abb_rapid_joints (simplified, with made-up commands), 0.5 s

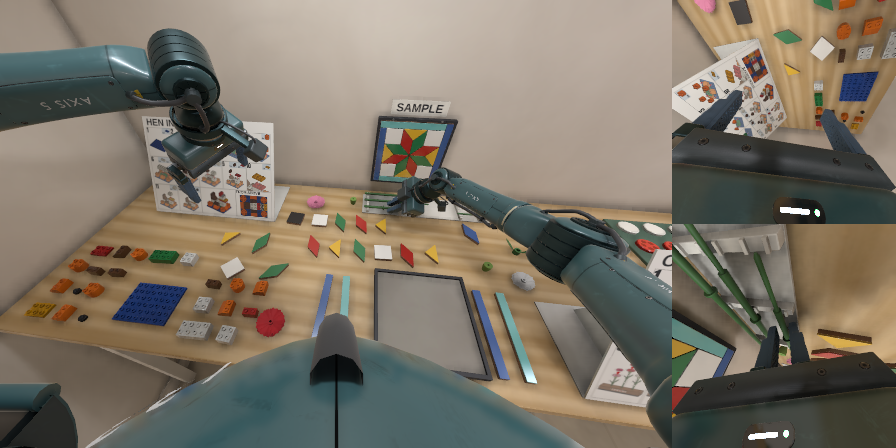R joints 66 26 -76 43 -80 45 93, 683 -186 28, 41 46 -78, -90 11 -41, 15. L joints 111 45 -99 111 -99 96 -58, 485 228 283, 34 27 -90, -83 54 -15, 110. Torso joints 458. Base. Head 0 46. Camera 110 0 537, 70 0 -72, 0 -100 0
T_ROB_R: MoveAbsJ [65.8,25.9,-76.3,43.1,-79.8,45.5,92.7], v10, fine, tool0;
T_ROB_R: g_MoveTo 15.3;
T_ROB_L: MoveAbsJ [110.9,45.2,-99.0,110.7,-99.1,95.8,-58.4], v10, fine, tool0;
T_ROB_L: g_MoveTo 110.0;
Set_torso [457.5];
Set_base [0.0,0.0,0.0];
Set_head [0.1,45.9];

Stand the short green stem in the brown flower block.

T_ROB_R: MoveAbsJ [65.5,24.2,-75.9,40.5,-79.3,45.2,91.1], v30, fine, tool0;
T_ROB_R: g_MoveTo 0.1;
T_ROB_L: MoveAbsJ [110.9,45.2,-99.0,110.6,-99.1,95.8,-58.5], v10, fine, tool0;
Set_base [-0.1,-0.2,0.0];
